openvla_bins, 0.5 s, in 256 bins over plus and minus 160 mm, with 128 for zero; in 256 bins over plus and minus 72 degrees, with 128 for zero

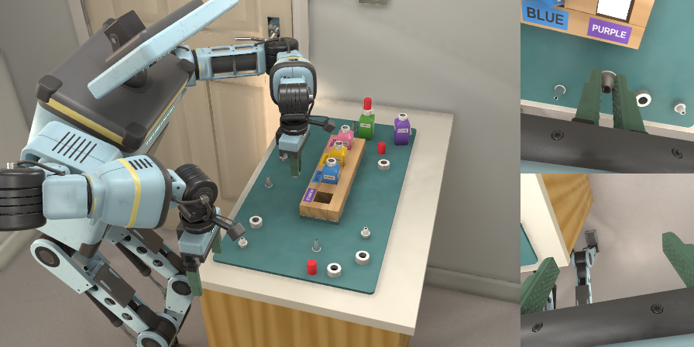R -108 192 1240, 7 80 60, -27 60 -76, 110. L 91 -12 1560, 6 80 60, -34 59 -74, 13. Base. Camera 1074, -6 -80 -60

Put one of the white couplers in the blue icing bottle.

128 128 128 128 128 128 255 191 81 142 128 128 128 27 128 128 128
